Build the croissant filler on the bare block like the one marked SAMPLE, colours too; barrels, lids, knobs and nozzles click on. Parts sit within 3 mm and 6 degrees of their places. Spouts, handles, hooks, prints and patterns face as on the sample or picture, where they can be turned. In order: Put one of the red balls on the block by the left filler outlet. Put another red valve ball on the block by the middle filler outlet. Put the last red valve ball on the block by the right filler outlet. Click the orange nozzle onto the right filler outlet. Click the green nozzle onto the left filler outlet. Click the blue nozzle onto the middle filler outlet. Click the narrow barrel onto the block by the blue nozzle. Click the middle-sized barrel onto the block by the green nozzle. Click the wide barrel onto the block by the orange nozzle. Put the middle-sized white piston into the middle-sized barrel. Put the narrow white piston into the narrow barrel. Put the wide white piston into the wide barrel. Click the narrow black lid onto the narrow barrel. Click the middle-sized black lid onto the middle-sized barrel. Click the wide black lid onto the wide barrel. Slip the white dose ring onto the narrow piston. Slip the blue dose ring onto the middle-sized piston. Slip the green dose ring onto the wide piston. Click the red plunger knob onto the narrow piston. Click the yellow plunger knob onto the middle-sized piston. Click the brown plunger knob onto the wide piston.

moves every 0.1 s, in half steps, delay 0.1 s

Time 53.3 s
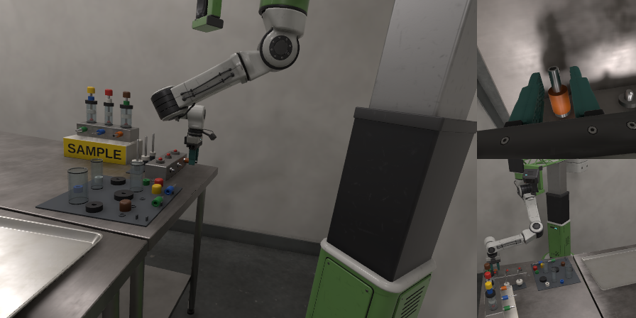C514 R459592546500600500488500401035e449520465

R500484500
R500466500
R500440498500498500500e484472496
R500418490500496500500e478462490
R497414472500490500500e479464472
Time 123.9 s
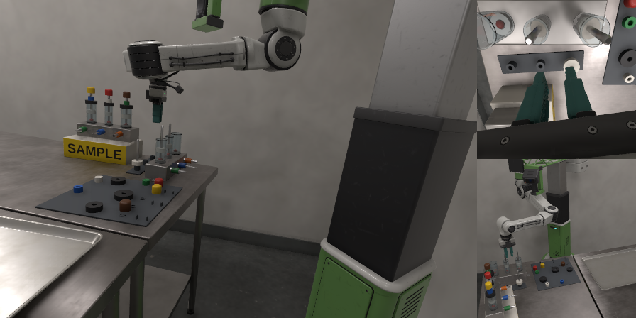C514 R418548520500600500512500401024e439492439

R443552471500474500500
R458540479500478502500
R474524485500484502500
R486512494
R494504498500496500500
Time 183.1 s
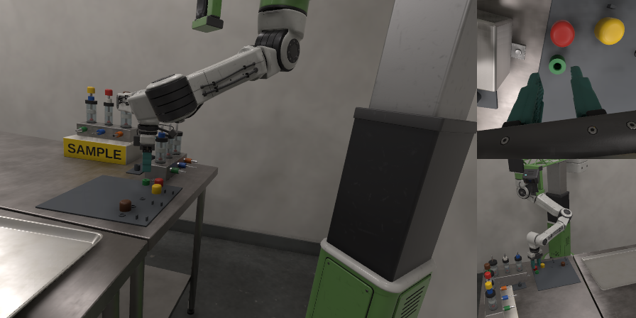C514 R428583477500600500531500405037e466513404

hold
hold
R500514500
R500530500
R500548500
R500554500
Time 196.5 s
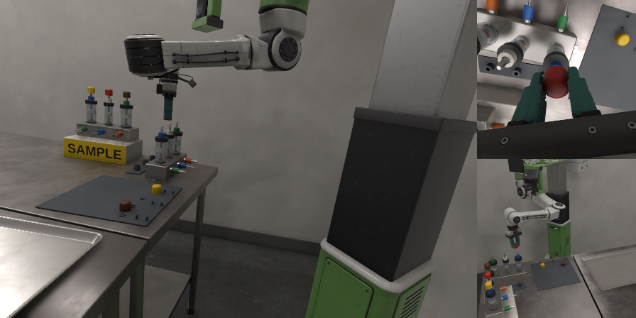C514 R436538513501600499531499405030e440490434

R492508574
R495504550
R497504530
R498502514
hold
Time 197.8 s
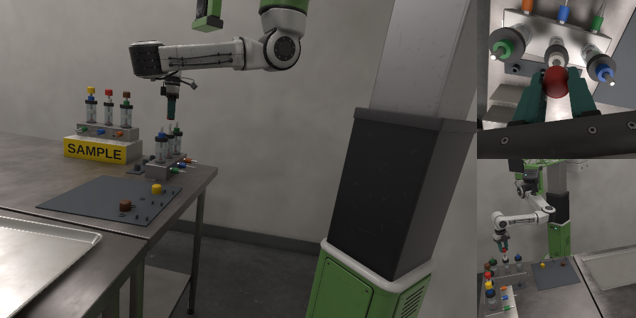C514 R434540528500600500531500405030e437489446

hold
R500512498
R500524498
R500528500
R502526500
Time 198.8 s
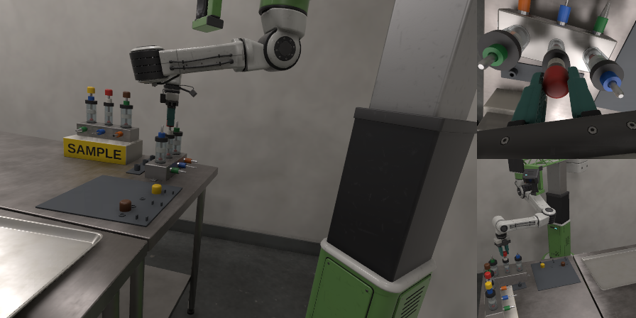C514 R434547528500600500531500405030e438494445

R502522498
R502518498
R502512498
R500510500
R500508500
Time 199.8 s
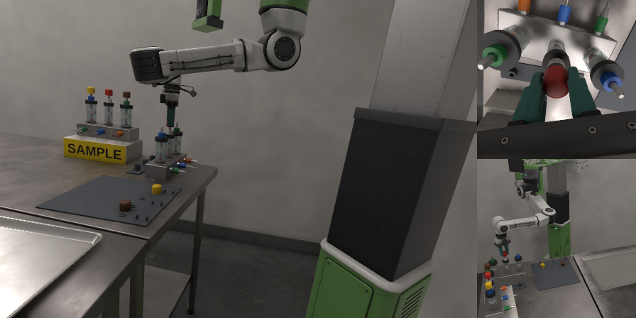C514 R434547528500600500531500405030e438494445

R500506498500500500513
hold
hold
R502506500
hold
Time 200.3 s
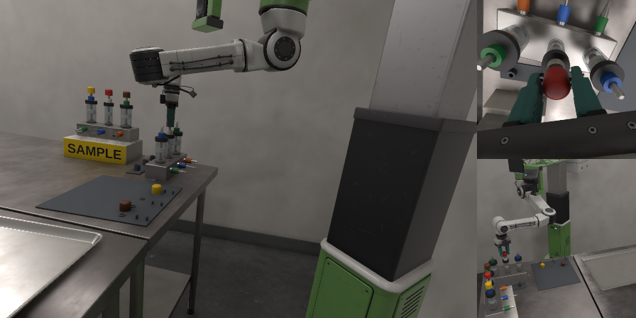C514 R434548527500600500531500405043e439495445

hold
R500490500
R500476500
R500456500e494472502
R500434500e492462504
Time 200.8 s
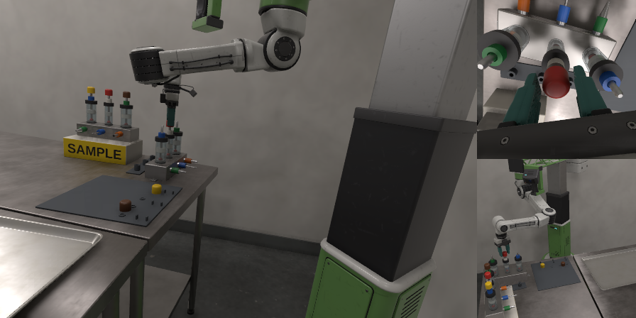C514 R434545527500600500531500405043e438492445

R502426490e492456494
R505434474
R507454450
R508476430
R510502416e522494416
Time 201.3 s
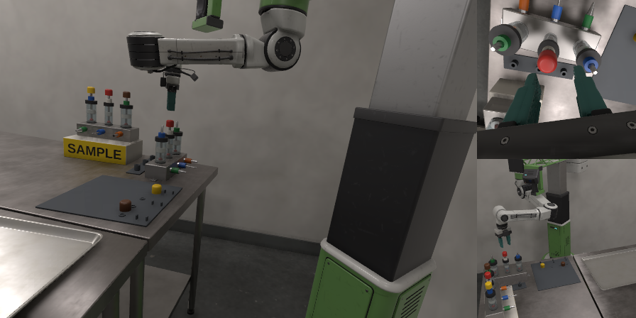C514 R435530520500600500531500405043e438485437

R512522406e530492407
R512540406e538502403
R512556412e544520411
R510568422e546532425
R510578428e547540435
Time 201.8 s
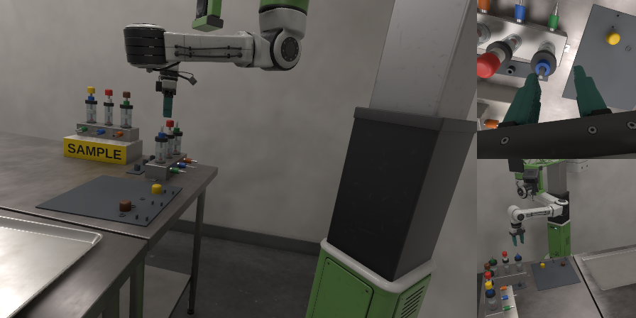C514 R438539497500600500531500405043e449488413

R509580432
R509582434
R507582434
R507580434
R507580434e563544457
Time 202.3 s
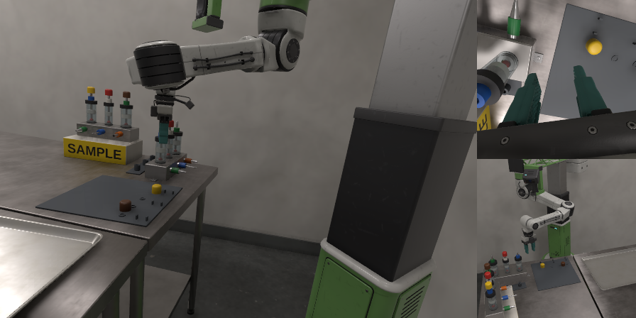C514 R440561479500600500531500405043e463499398

R509580436e563540459
R509572440e557528465
R507560450e545518473
R505544462
R503530476
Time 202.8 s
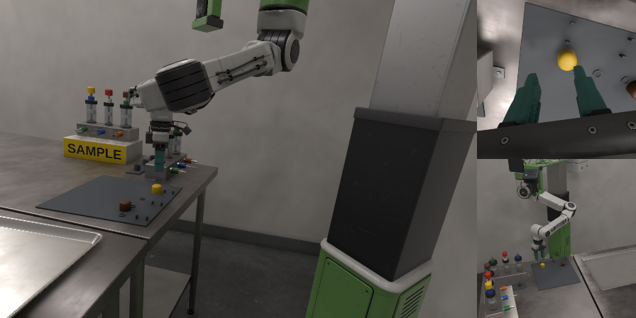C514 R442580464500600500531500405043e477506389

R502516488
R500506496
hold
hold
R500498500
hold
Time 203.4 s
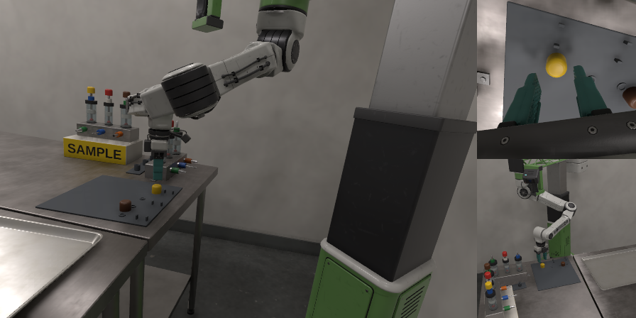C514 R442583461500600500531500405043e478507389

R500506500
R500522500
R500538500
R500552500
R500552500
R500538500
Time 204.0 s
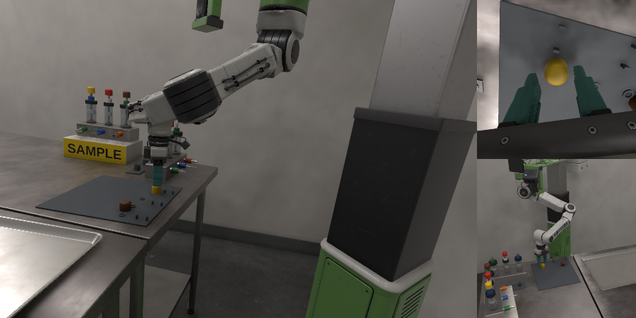C514 R442591461500600500531500405043e480512391

R502520500
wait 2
R500500500
hold
R500500500500500500475
hold
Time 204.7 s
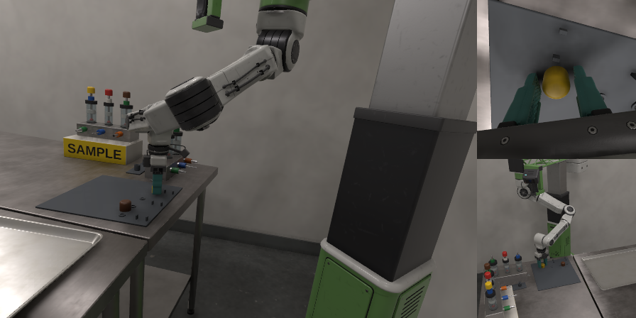C514 R442596461500600500531500405043e480514391

hold
hold
hold
hold
R500496500
R500484500
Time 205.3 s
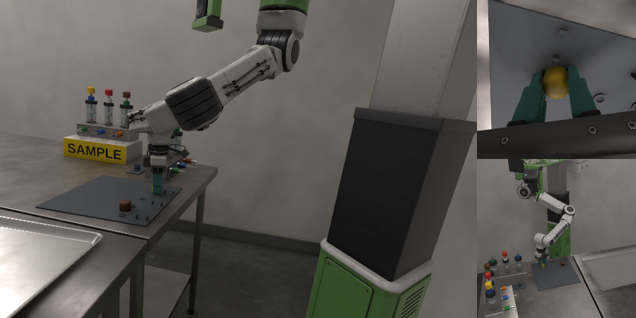C514 R442595461500600500531500405030e480514391

R500466500
R498438506e486468492
R496416514e476458493
R495404526e466458503
R493404538e458462515
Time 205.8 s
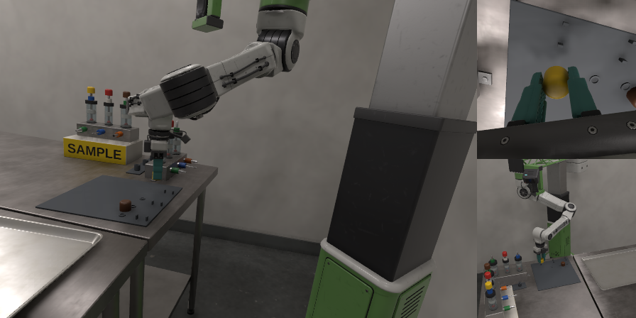C514 R442578464500600500531500405030e476506390

R489408552e447466529
R487414560e441470539
R485418564e437468547
R485418566e437464551
R485418566
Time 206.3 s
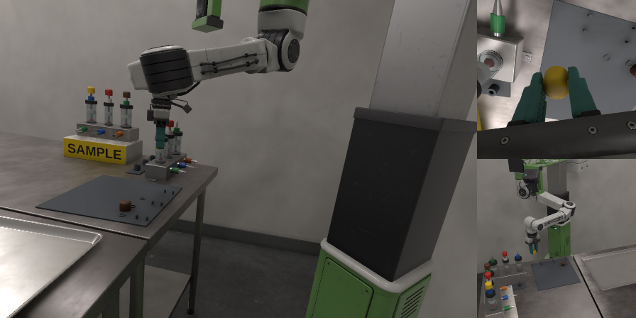C514 R438555480500600500531500405030e460496400

R485422568
R482434576
R480450582
R482472578e454478573
R485488568
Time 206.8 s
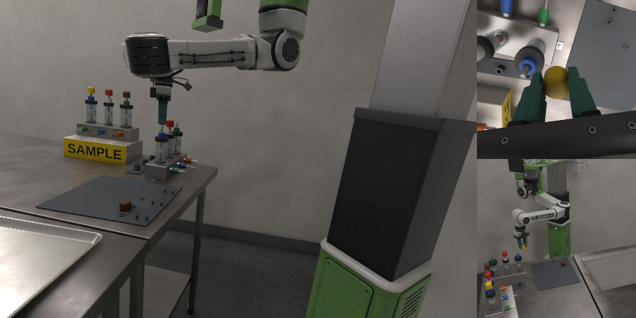C514 R433540499500600500531500405030e446489418

R489498548
R493502528
R498500512
hold
hold
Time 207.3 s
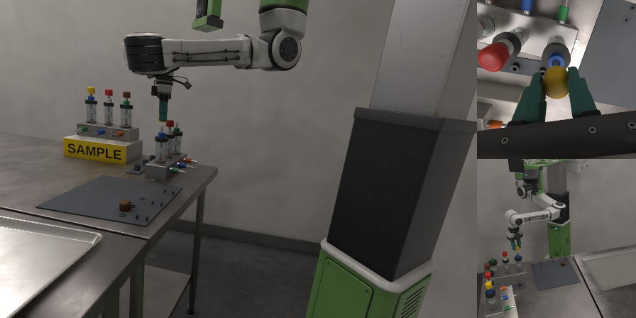C514 R432540507500600500531500405030e443489425

hold
R500512500
R500524500
R500528498
R500526498
R500526500
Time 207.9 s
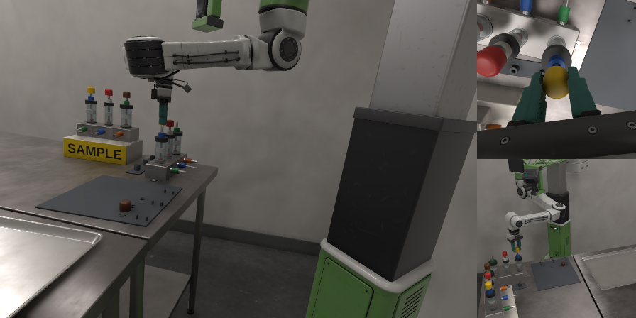C514 R432544506500600500531500405030e444492425

R500524500
R500522500
R502524498
R502526498
R500524498
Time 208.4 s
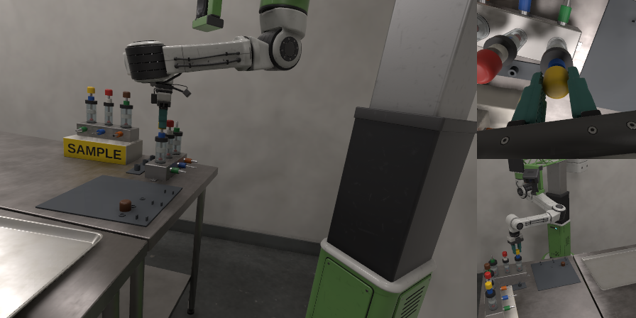C514 R432547507500600501531501405030e444493425

R500520500
R500514500
R502512500e498496502
R502508498e500498498
Re502504500
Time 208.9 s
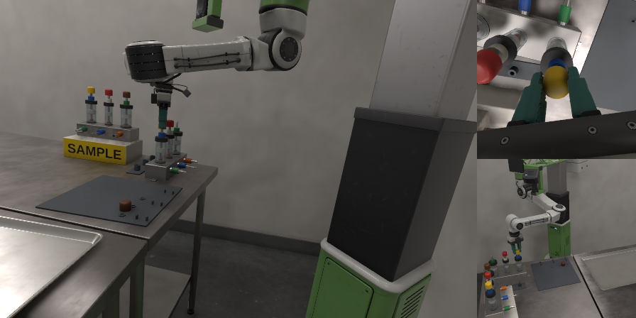C514 R432547507500600500531500405030e444492425

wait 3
R500504500
R500500500
hold
hold
R500500498500500500512
hold
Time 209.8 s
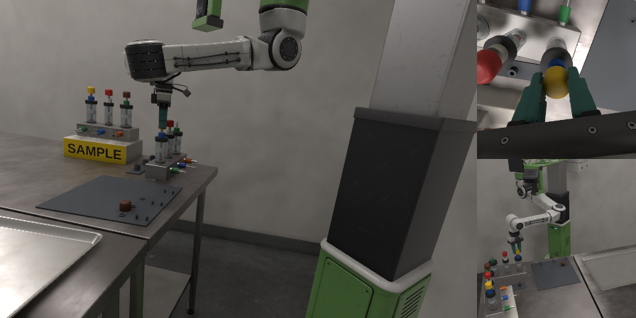C514 R432547507500600500531500405030e444493425

hold
hold
hold
hold
R502494500
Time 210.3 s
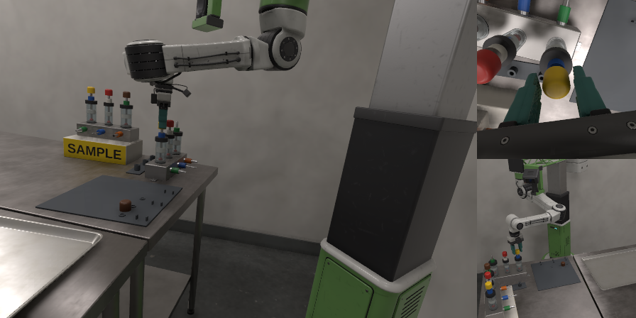C514 R432547506500600500531500405042e444493425

R502486500
R500476500
R500468500
R500468502
R500478500
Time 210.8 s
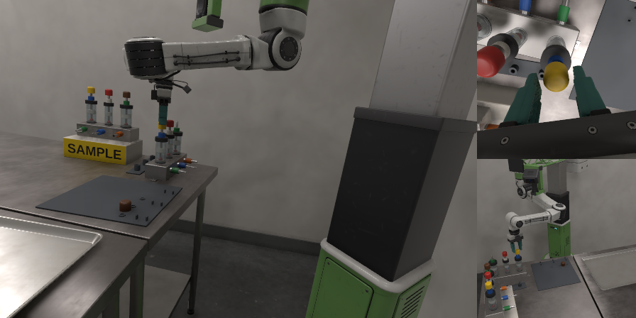C514 R432542506500600500531500405042e443490425

R500488500
hold
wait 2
R500500500500500500460
R500500500500500500460
R500500500500500500460
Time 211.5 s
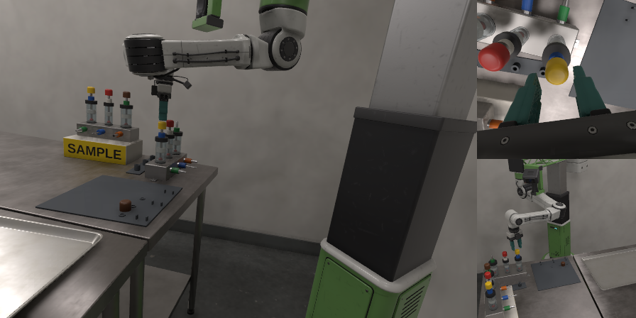C514 R432539507500600500531500405042e443489425

hold
R500498500500500500468
hold
hold
hold
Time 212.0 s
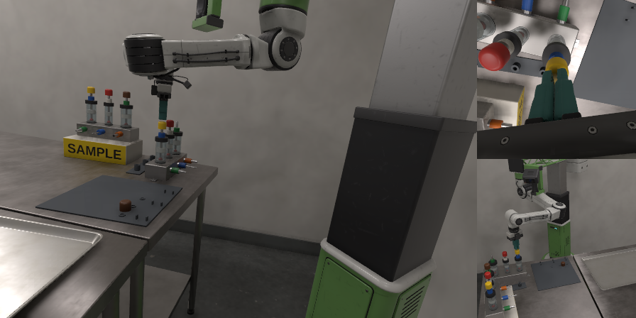C514 R431539507500600500531500405000e443489425

hold
hold
R502504500
R502510500e500500500
R500516500
R500516498
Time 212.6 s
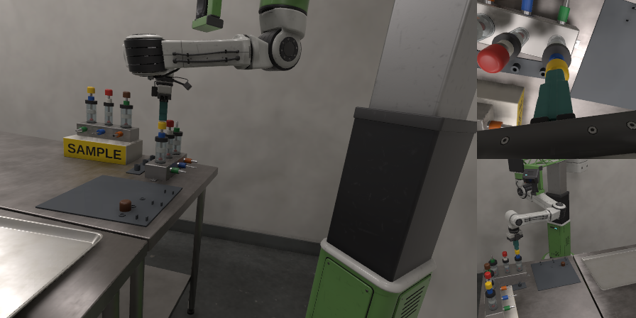C514 R432541507500600500531500405000e443489425

R500518500
R500524500
R500530500
R500536498
R500538498
hold
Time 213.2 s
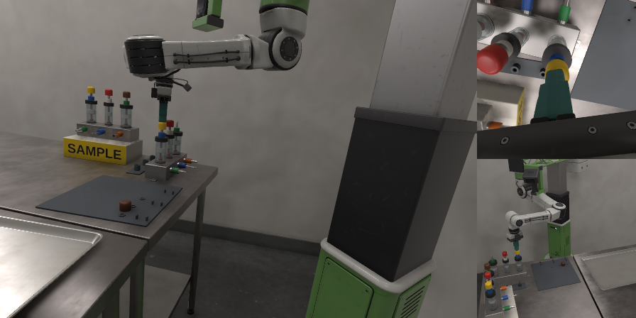C514 R431542507500600501531501405000e443490425

hold
hold
R502528500
R502520500
R500506500
R500494498
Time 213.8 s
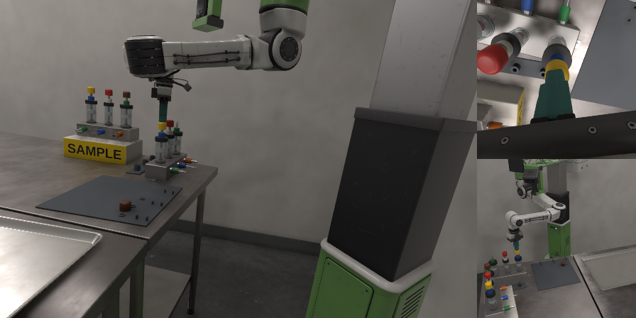C514 R432542507500600500531501405000e443490425

R500488498
R500484500e496482502
R500490500e498488502
Re500496500
hold
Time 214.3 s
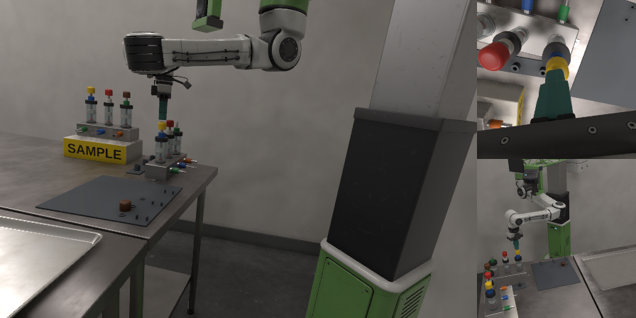C514 R431539507500600500531500405000e443488425

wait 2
R502500500500500500540
R500500500500500500540
R500500500500500500540
R500500500500500500540
R502500500500500500540
R502500500500500500538
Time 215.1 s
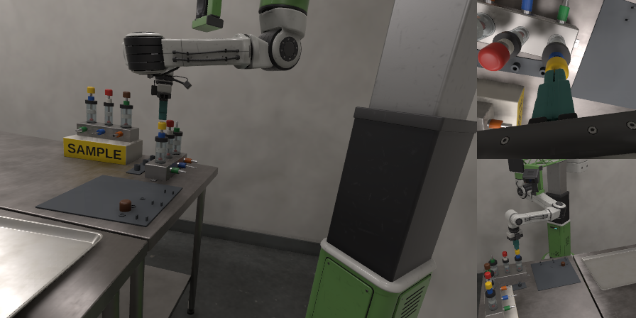C514 R431539506500600500531500405009e443488425

hold
hold
hold
hold
R500492498
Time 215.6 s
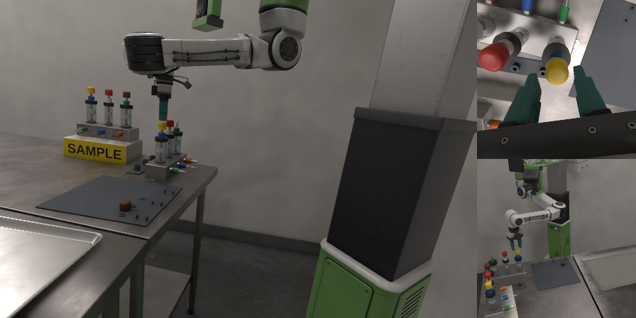C514 R432539507500600500531500405043e443488425

R500478496
R498472484
R499478466
R499496442
R500514424
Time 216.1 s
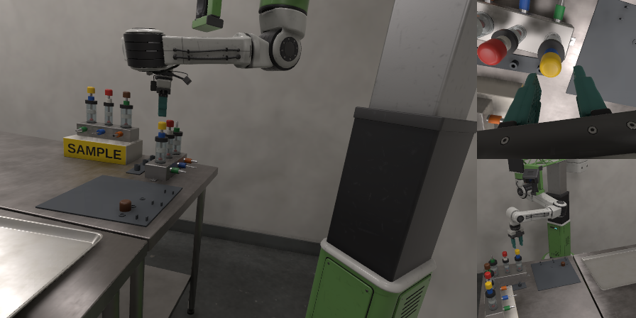C514 R431535501500600500531500405043e445487419

R500528410e548510421
R500538402
R500544400
R500550402
R500554404
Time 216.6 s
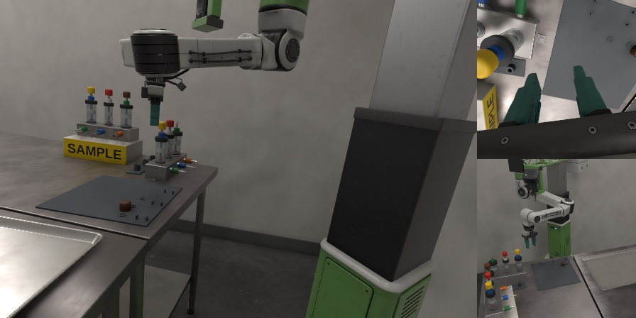C514 R431544477500600500531500405043e461492397

R500560408e571520440
R500564410e569516447
R500566412
R500566412
R500566412
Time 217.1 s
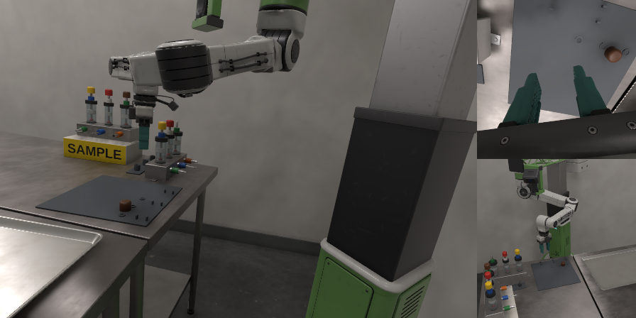C514 R431561453500600500531500405043e480498384

R500566412
R500564414
R500558420e548512481
R499550432e536508487
R499538450
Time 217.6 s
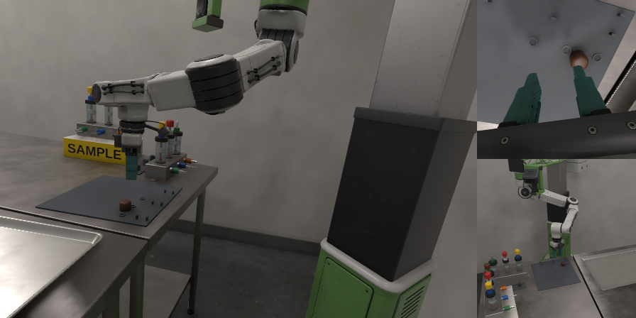C514 R431578430500600500531500405043e494503378

R501526468
R500514482
hold
hold
hold
